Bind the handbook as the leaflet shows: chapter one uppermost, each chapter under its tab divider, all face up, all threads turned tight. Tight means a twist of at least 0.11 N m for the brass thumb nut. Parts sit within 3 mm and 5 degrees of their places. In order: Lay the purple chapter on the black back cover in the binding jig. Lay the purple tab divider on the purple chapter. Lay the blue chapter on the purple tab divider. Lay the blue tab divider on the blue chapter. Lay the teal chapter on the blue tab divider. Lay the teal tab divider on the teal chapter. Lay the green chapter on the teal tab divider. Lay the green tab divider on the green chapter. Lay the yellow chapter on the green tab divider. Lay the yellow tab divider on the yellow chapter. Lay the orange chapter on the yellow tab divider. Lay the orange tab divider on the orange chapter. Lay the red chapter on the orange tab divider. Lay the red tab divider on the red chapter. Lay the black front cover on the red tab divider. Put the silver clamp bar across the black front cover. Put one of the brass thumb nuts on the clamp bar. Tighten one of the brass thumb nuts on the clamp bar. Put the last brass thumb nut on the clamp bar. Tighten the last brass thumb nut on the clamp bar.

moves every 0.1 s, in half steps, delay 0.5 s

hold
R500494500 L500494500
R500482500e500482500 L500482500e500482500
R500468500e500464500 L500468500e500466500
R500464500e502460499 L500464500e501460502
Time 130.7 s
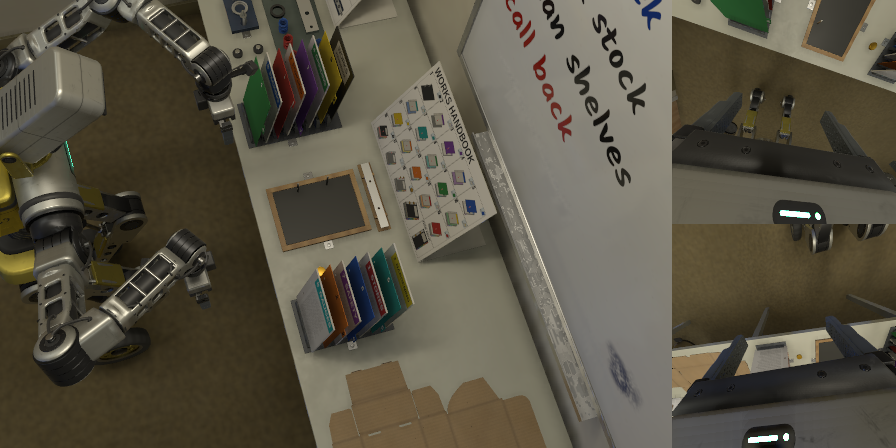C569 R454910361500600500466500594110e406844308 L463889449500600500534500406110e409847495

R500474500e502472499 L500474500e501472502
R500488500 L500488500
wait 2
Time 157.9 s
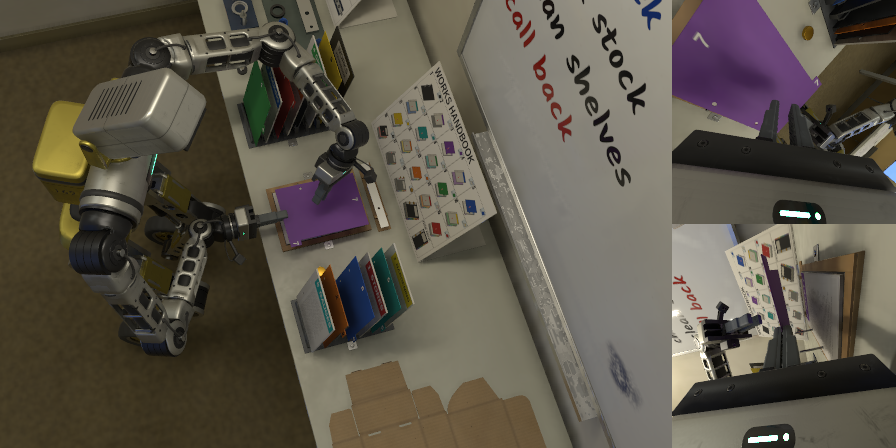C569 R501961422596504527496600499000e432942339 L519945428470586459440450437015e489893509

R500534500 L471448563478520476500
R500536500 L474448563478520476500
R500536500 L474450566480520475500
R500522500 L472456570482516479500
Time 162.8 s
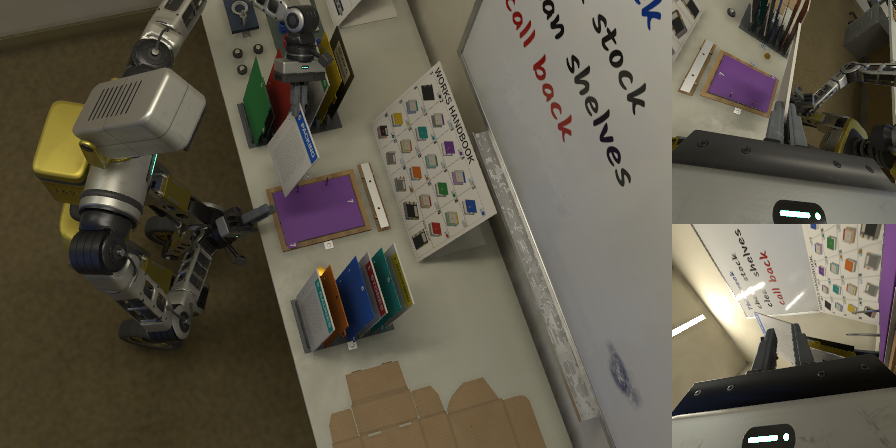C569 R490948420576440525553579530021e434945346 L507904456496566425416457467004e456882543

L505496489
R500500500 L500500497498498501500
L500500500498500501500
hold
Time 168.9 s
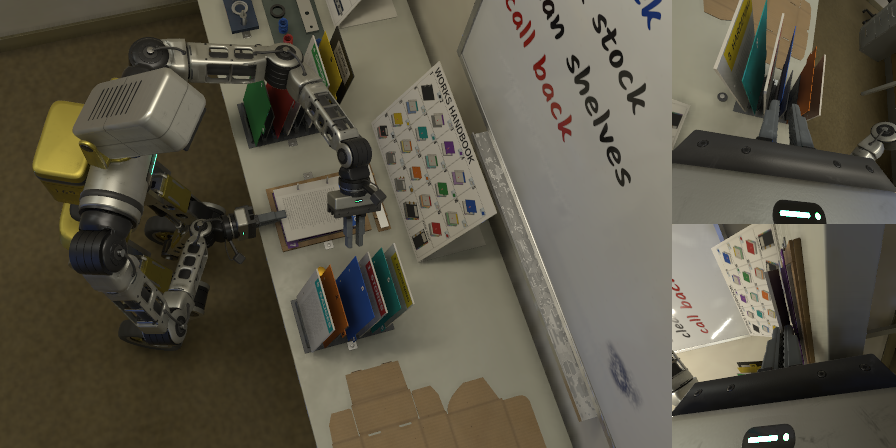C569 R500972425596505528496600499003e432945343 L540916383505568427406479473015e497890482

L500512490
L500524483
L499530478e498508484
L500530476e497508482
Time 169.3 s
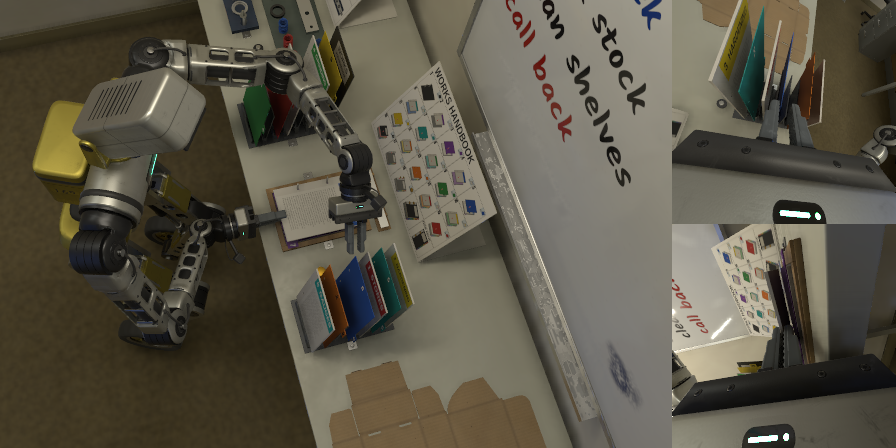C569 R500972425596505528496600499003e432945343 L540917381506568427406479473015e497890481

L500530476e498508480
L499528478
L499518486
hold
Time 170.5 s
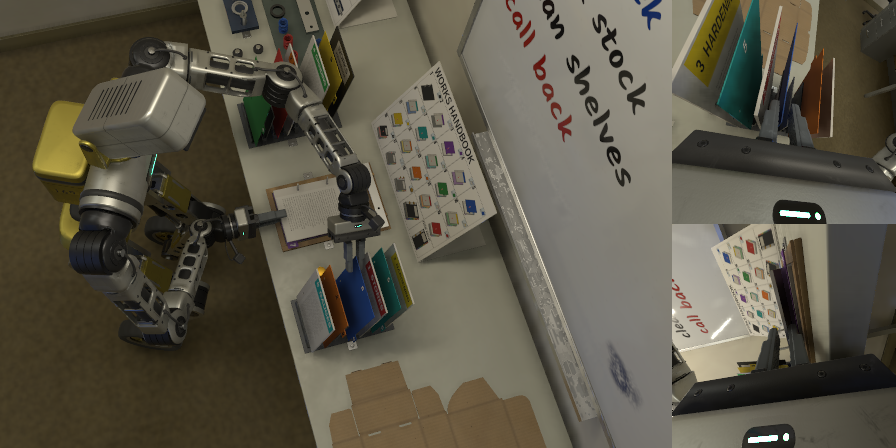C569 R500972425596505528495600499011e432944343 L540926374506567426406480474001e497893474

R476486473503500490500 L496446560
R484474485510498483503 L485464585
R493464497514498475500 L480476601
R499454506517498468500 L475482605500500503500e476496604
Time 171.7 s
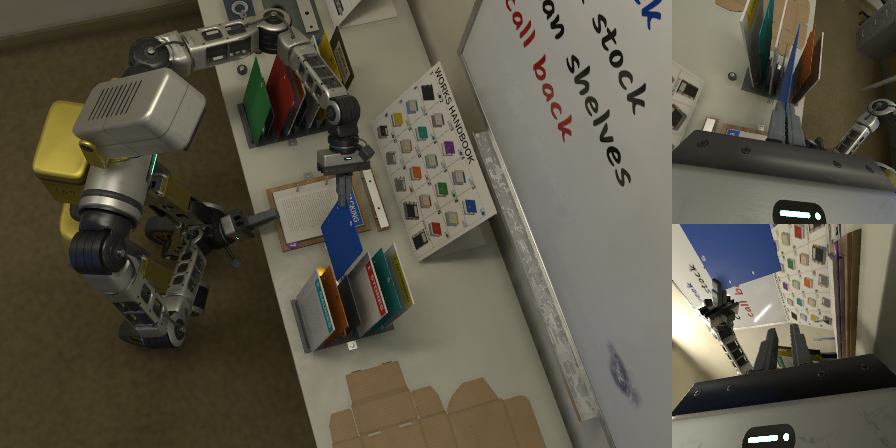C569 R494957421589465528531593518018e432944342 L532911413505567426407476472001e488889511

R471470491515498469500 L454472563495488538500e456484549
R475474493514498475500 L456474559496488535500
R485486496508498484500 L471480541498492524500
L484490519499496513500
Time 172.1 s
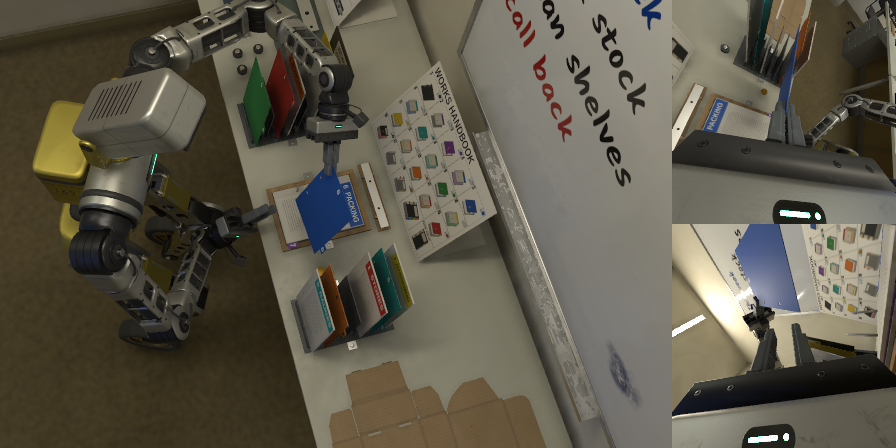C569 R489948420576439525553579531022e434945346 L522905428496565424417455467001e480888524

R500500497 L496498505
hold
hold
hold
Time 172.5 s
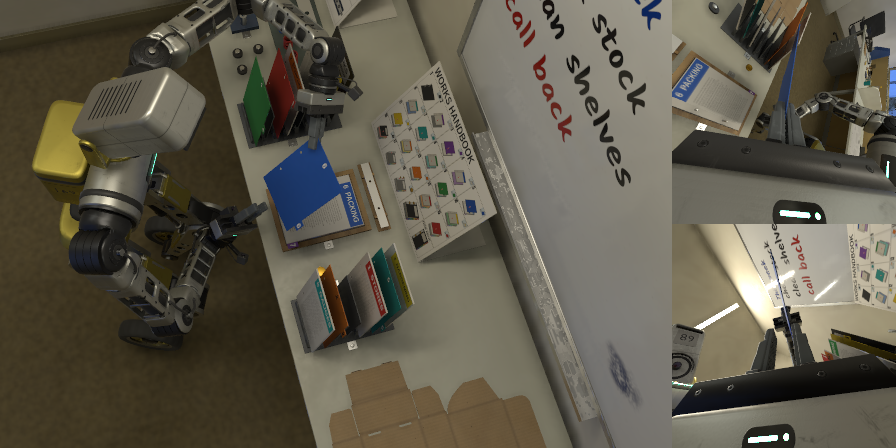C569 R484943419563425520566565539022e435945349 L514900440488561421432437462001e472885532

R516482505500500500497
R530462510500500500492e526488496
R537452513
R534458513
R522474506
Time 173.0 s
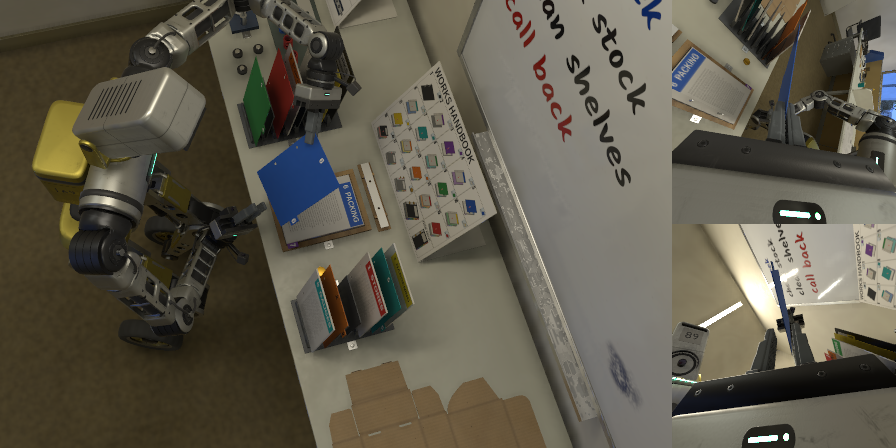C569 R484943418562424520566564539022e436945349 L513900440487560421434436461001e471885533

hold
R500498500
R500500500500500500486
R500500500
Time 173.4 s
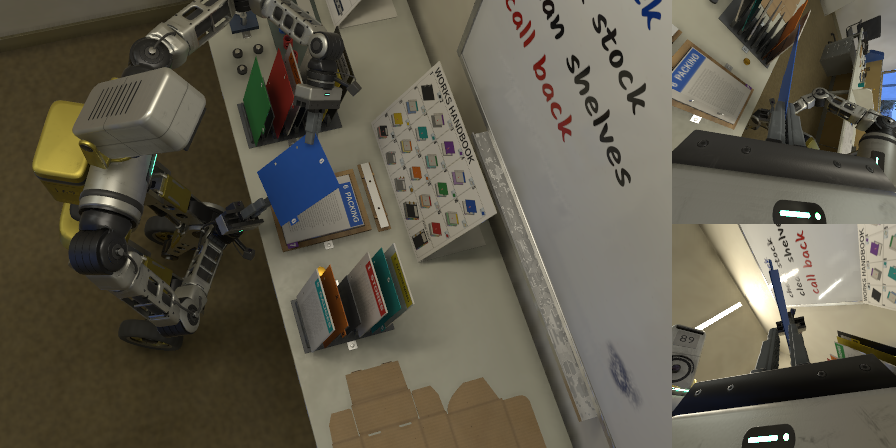C569 R490935421562424520566564539014e441942348 L513900440487561421434436461001e471885533

hold
hold
L500500500500500500514
hold
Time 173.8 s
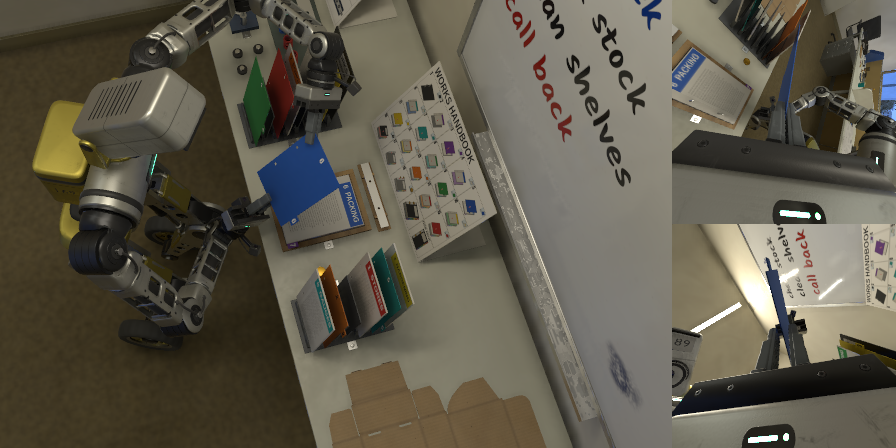C569 R492933421562424520566564539014e441942348 L513900440487561421434436461001e471885533

hold
hold
L501494504
L511470532
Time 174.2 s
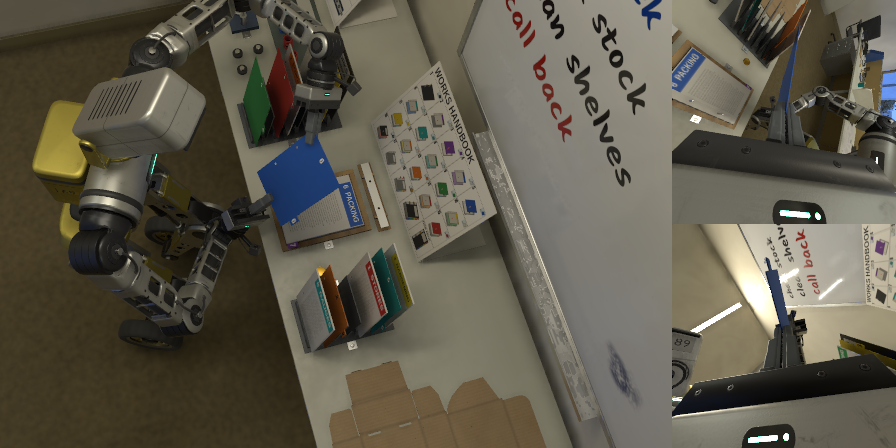C569 R492933421562424520566564539000e441942348 L513900440487560421434436461009e471885533

R500502500500500503500 L519448558
R506514501494502512500 L516462545503500500500
R512528499488504524500 L508500511508500504500
R516536498483504532500 L505546479515502507500
R516538498483504535500 L506578464521502509500
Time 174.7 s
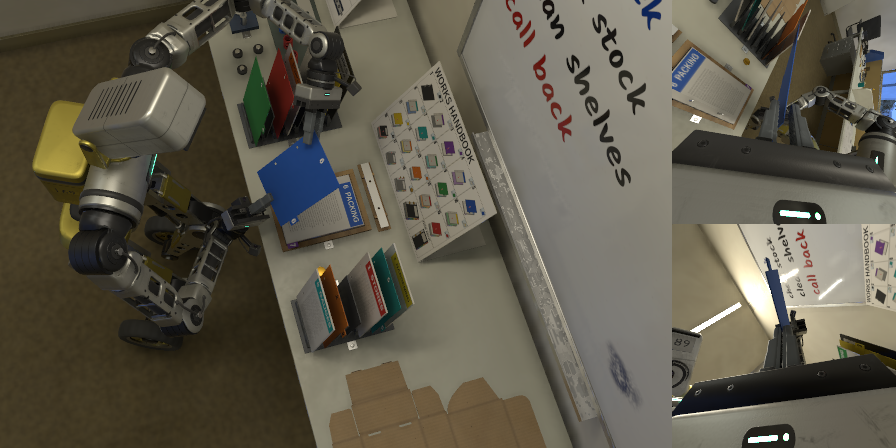C569 R492933421563424520566565539000e441942348 L514899441487560421434436461015e471884533

R514540499483504535500 L505596456525502511500
R513542498483504535500 L507602455527502513500e542514455
R513540498483504535500 L507604455527502513500e541516451
R513540498483504535500 L507602455527502510500e540516446
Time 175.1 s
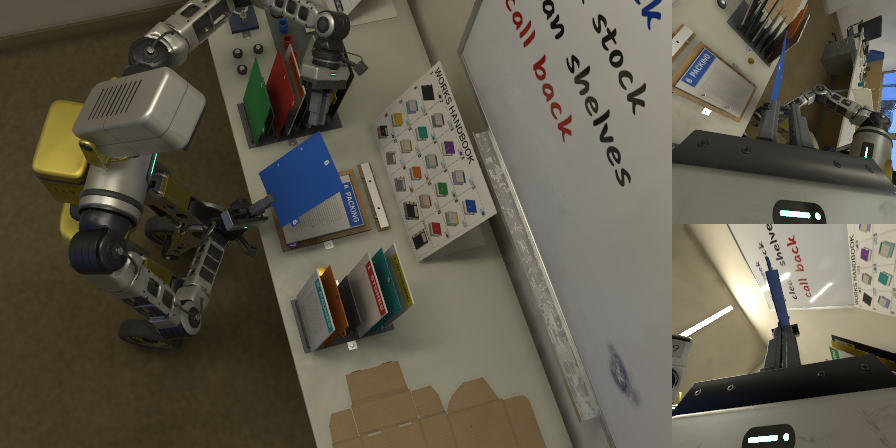C569 R494937421571434523558574533000e439942345 L517894448486563424435436459015e472883532

R513540498482504533500 L504604455527502510500
R513542498482502533500 L507602455527500510500
R512542496483504535500e497496490 L507602455527500510500
R509540496485504533500 L507594458524502510500
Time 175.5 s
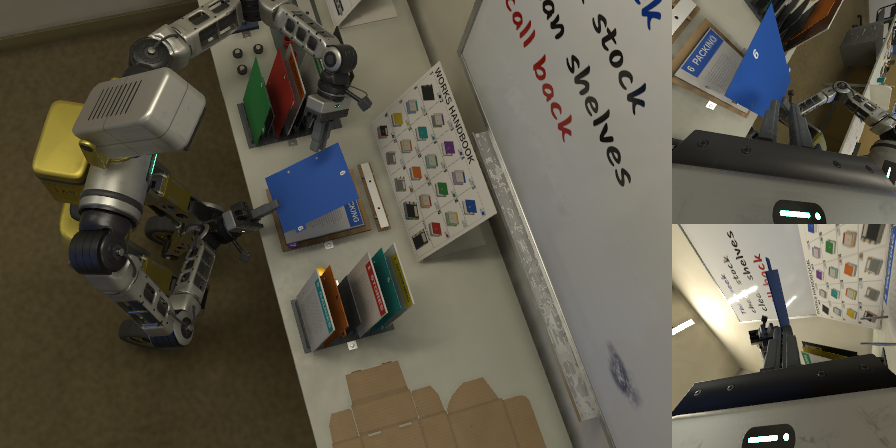C569 R497946421586458527537590521000e435942340 L518915439478574437440439449015e481887523

R508530497487502527500 L503562473517502507500
R506522498490502517500 L502524489
R503510500496502508500 L502504499
hold
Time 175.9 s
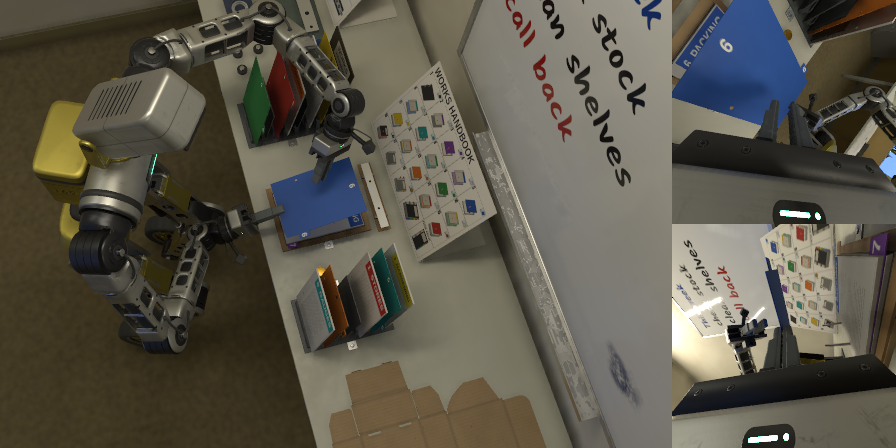C569 R500954420595485529514599508000e433942337 L520937429471583453444445438015e490892508

R500500500500500500500
hold
R500500503 L499494496499500498500
R495500514 L497470465492504489500
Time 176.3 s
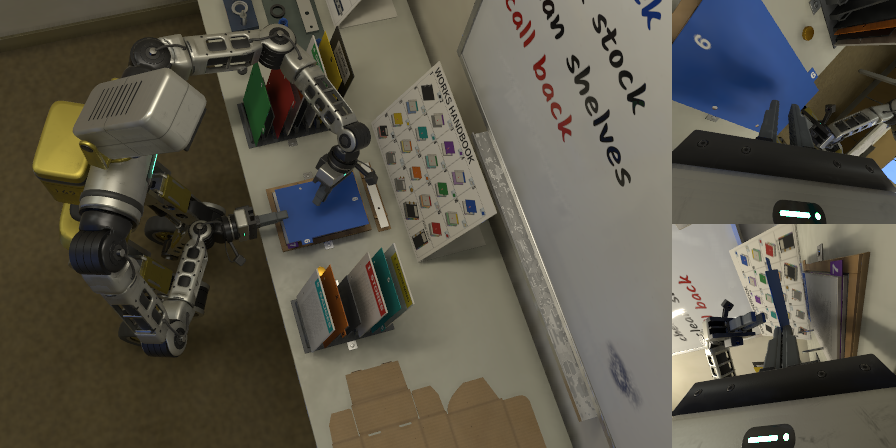C569 R501960420596504527497600499000e433941336 L520948424467586462446450433015e492895500

R492500526500498500500 L493446433482510476500
R492506526 L492434417479512471500
R495514516 L493436419479512471500e510478483
R497520507 L494444423478512469500e508482484
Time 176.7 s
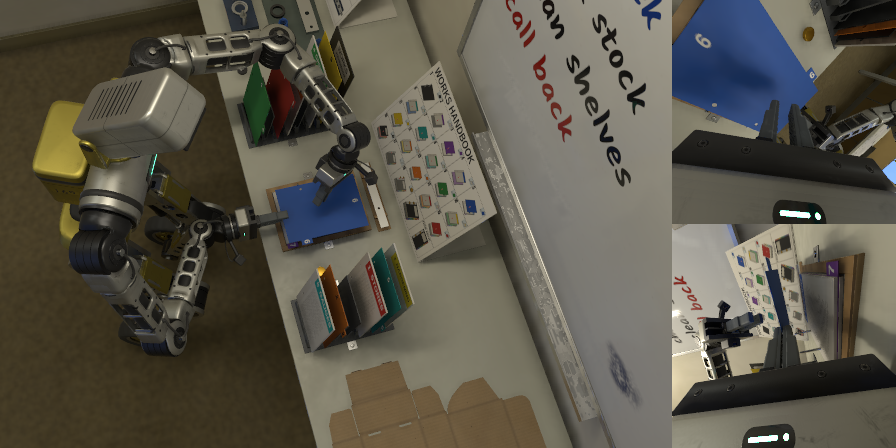C569 R501961420596504527496600499000e433941337 L520948424468586462445450433015e492895501

R498522501 L494454430478514469500e505492486
R500526500 L494464438479514471500e503498488
R500530500 L495470442479512471500e503500488
R500532500 L496472444479512471500
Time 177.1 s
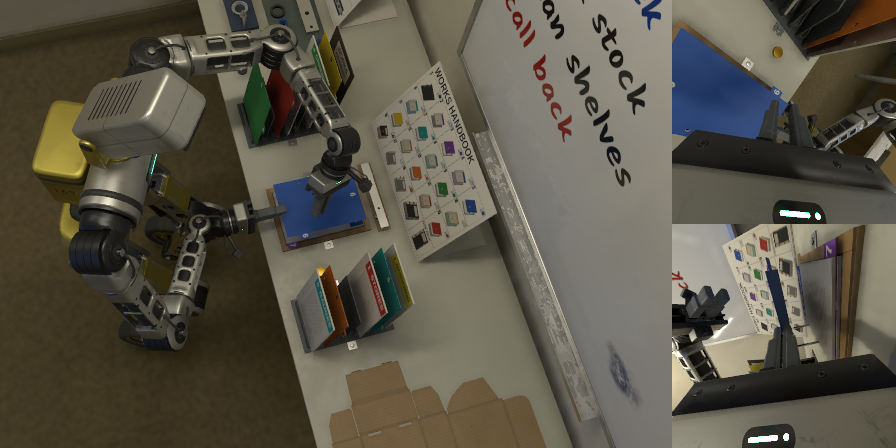C569 R500962425596504528496600499000e432943340 L519935408481586452431453445015e494891498

R500528500 L496474444477512472500
R500518500 L498478442478512474500
L501484440482510476500
L505494442487506482500
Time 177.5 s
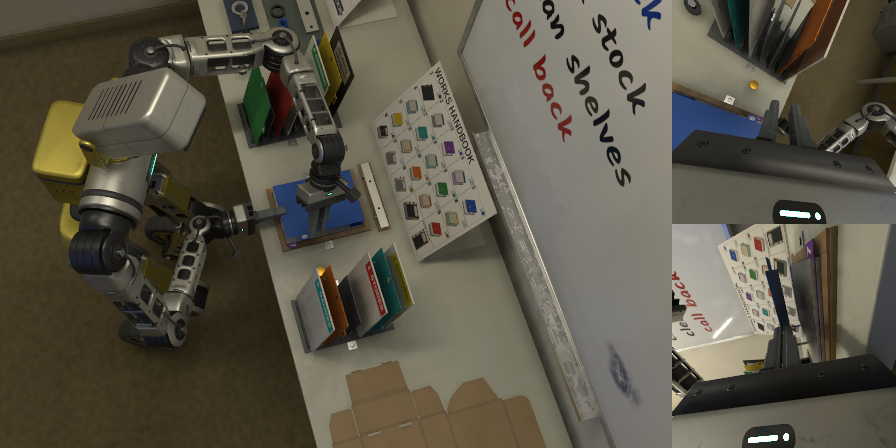C569 R500968425596504528496600499000e432944342 L518927395494580440417463459015e495890494

R500500500 L506502451492504489500
L506504471
hold
hold
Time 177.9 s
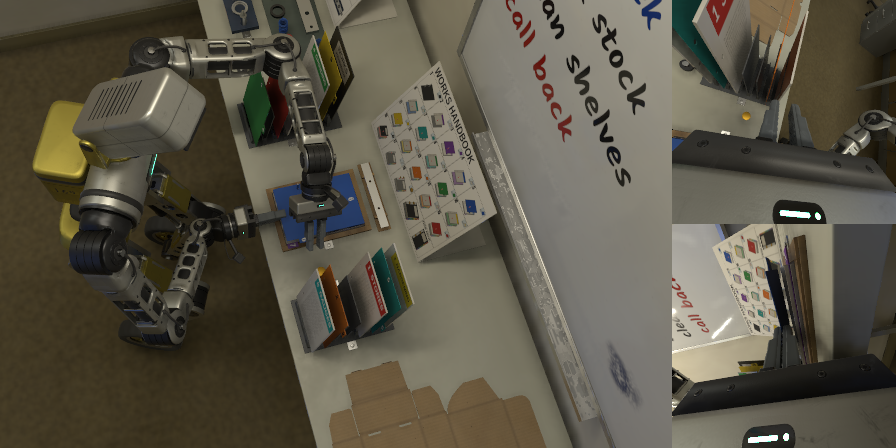C569 R500972425596504528496600499000e432945343 L517922382504570429408475471015e496892490

hold
hold
L500512490
L501524482
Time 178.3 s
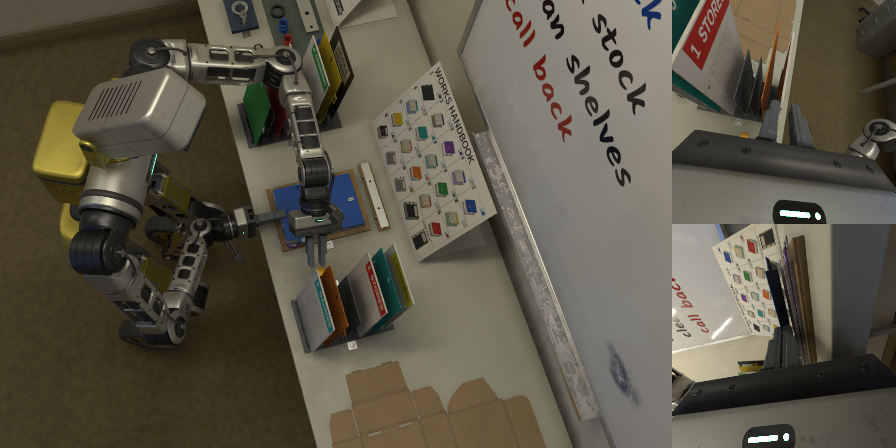C569 R500972425596504528496600499000e432945343 L518923375506568427406479474015e496893485

L500530476
L500530476
L498532477e499508478
L500528480499500498500
L501516487
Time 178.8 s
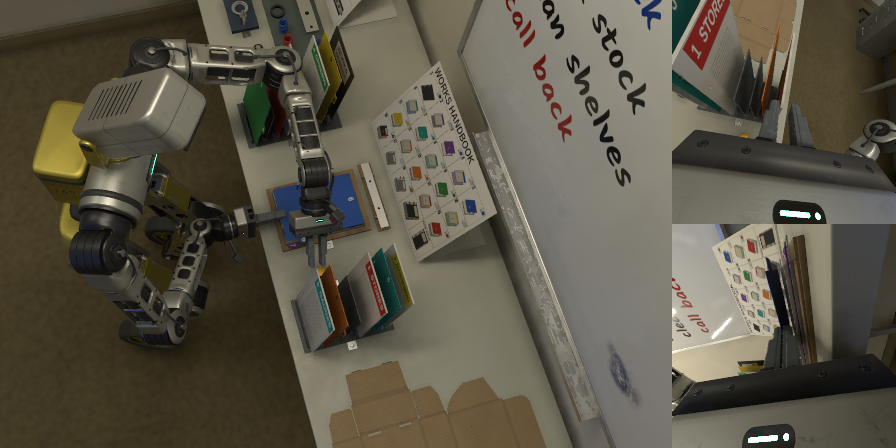C569 R500972425596504528496600499000e432945343 L518924374506568427406479473015e496895483

hold
hold
R500500500500500500510 L500500500500500500485
R500500500500500500509
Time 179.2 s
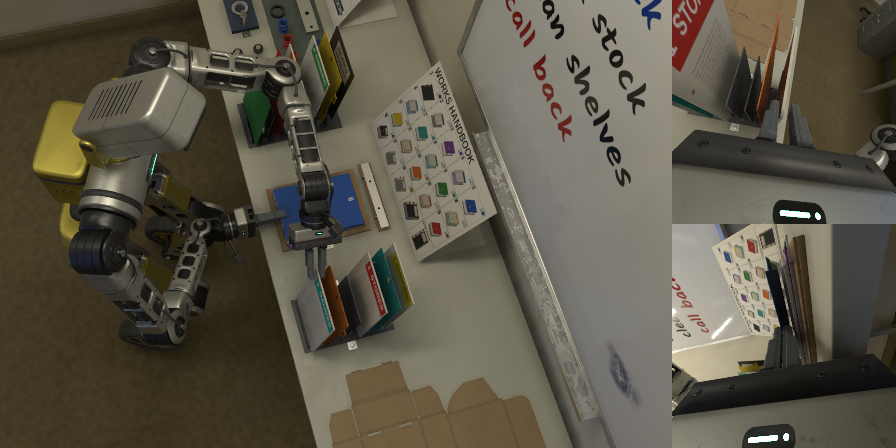C569 R500972425596504528496600499000e432945343 L518931369506568427406479473015e496897478

hold
hold
R498500497 L500496503
R485498483 L502470513
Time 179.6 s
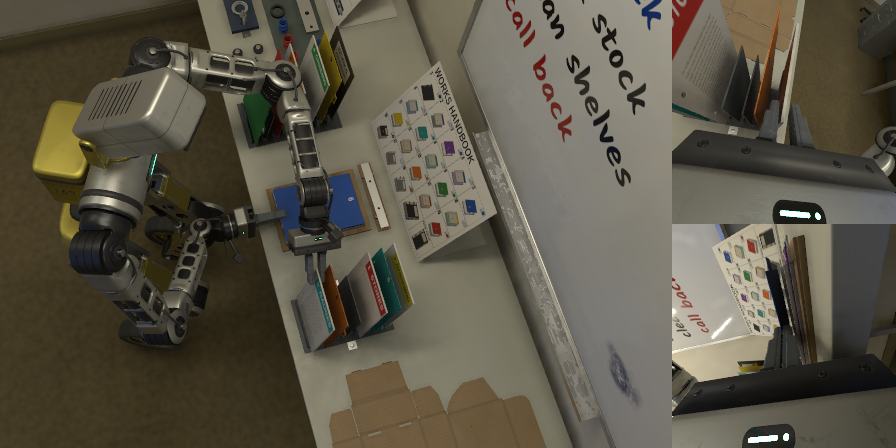C569 R500972425596504528496600499000e432945343 L518932368506567426406479474013e496897478

R474496472502500499500 L505440531
R476488473504498492500 L499432557
R484476485507498483503 L490442579
R494462499513498473500 L487450594
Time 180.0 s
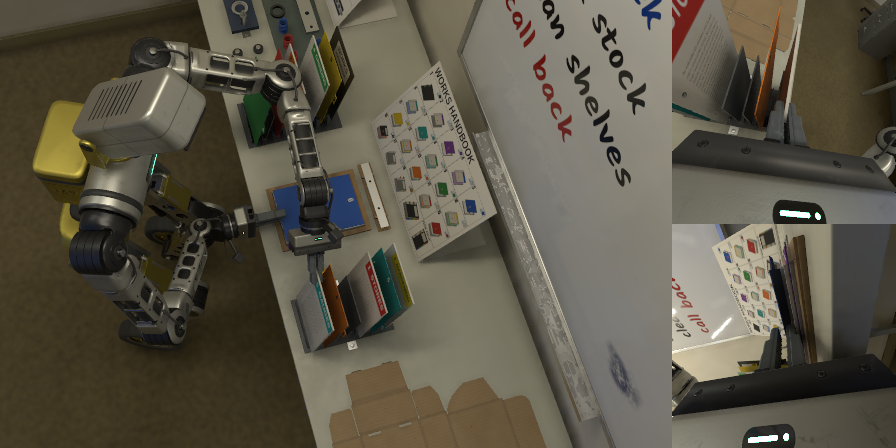C569 R500972425596504528496600499009e432945343 L519932368506567426406480474004e496897478

R500454507517498468503 L483452599e479478594
R499452508517496465500 L483452599e474476590
R494452505519496464500 L483454599500500503500e467478588
R491454501519496464500 L485460595499498508500
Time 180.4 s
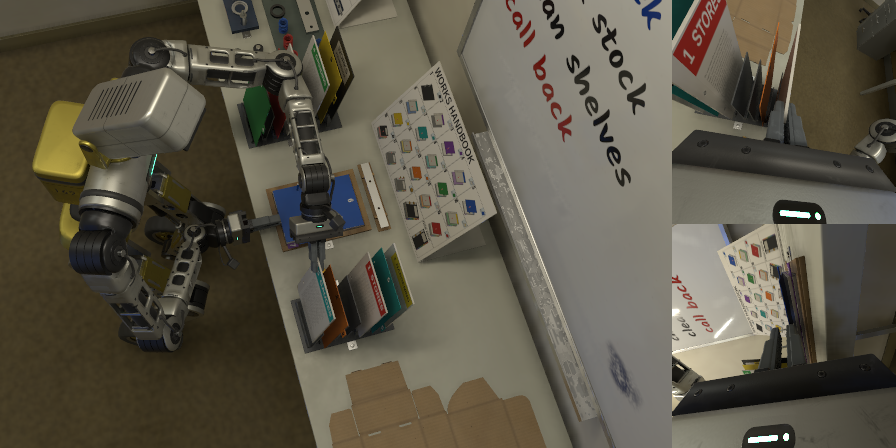C569 R495970420596500529500600501009e429943338 L518921377506568427406480473004e496892489

R487456499517496465505 L490466591498496514500
R482458499518496467500 L493474586496492522500
R478458496518496467500e517500520 L497480581496490528500
R474462494517498465500 L502486578495488534500
